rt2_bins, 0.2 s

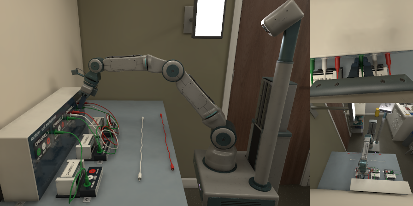R 756 -59 167, 43 3 -90, 9 -100 1, 11. Base. Camera 344 945 530, 4 -95 -32, -100 -5 2

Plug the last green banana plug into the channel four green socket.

0 128 128 130 128 128 128 255 128 128 128
